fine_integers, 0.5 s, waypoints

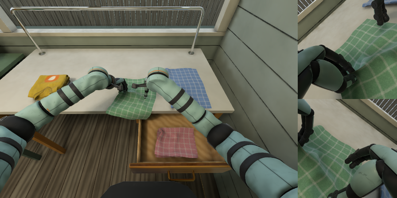R 574 17 906, 4 23 -97, 100 -4 3, 63, tips 12 2 105, 18 77 106, 3 77 106. L 594 132 879, -3 -20 -98, -98 21 -1, 0, tips 15 -36 102, 18 -48 104, 3 -48 104. Base. Head 0 43. Camera 142 1 1363, 64 0 -77, 0 -100 0
57374,1747,90590,-21499,-20800,-2776,6258,1226,164,10480,1791,7679,10563,303,7684,10577,59364,13224,87874,18750,-23196,2062,0,1454,-3642,10174,1844,-4813,10389,314,-4782,10356,0,0,0,0,7514

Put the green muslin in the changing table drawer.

57607,2115,89915,-21970,-20159,-2981,6276,1232,149,10478,1786,7701,10560,308,7706,10578,59355,13164,87807,18004,-23494,2108,0,1503,-4816,9650,1703,-3933,10069,335,-4484,10229,-2,14,3,-26,7518
